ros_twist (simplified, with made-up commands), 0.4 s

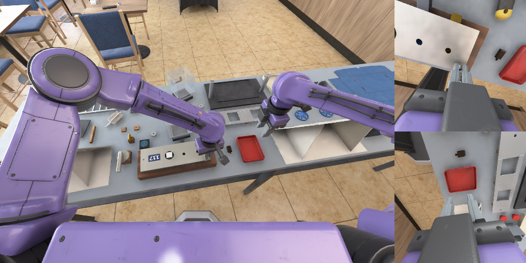R 447 -254 185, 0 0 -100, 98 19 0, 34. L 383 -44 94, 0 0 -100, 30 -95 0, 8. Base. Head 0 57. Camera 120 0 682, 54 0 -84, 0 -100 0

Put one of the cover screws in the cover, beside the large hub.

right_twist: {linear: {x: 0.000, y: 0.000, z: 0.000}, angular: {x: 0.00, y: 0.00, z: 0.00}}
right_gripper: {position: 0.034}
left_twist: {linear: {x: 0.000, y: 0.002, z: -0.020}, angular: {x: 0.00, y: 0.00, z: -0.93}}
left_gripper: {position: 0.000}
cmd_vel: {linear: {x: 0.000, y: 0.000}, angular: {z: 0.000}}
head: {pan: 0.00, tilt: 0.00}
